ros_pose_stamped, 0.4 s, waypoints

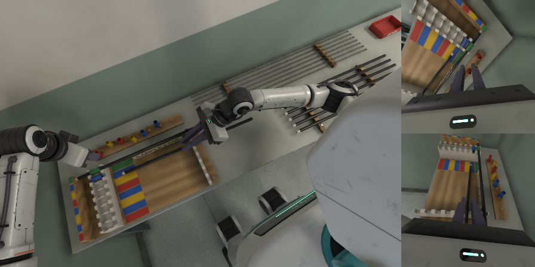R 469 119 83, 14 72 -68, 98 -20 0, 17. L 561 395 168, 20 -2 -98, 76 63 14, 20. Base. Camera 201 147 775, 37 -13 -92, -50 -86 -8
right_pose: {position: {x: 0.4686, y: 0.1193, z: 0.0834}, orientation: {x: -0.708, y: -0.581, z: -0.310, w: 0.255}}
right_gripper: {position: 0.0170}
left_pose: {position: {x: 0.5612, y: 0.3949, z: 0.1685}, orientation: {x: 0.427, y: 0.899, z: 0.032, w: 0.094}}
left_gripper: {position: 0.0201}
base: {forward: 0.0000, left: 0.0000, turn_left: 0.000}

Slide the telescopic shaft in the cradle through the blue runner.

right_pose: {position: {x: 0.4685, y: 0.1217, z: 0.0829}, orientation: {x: -0.715, y: -0.586, z: -0.295, w: 0.241}}
left_pose: {position: {x: 0.5613, y: 0.3951, z: 0.1684}, orientation: {x: 0.427, y: 0.899, z: 0.032, w: 0.094}}
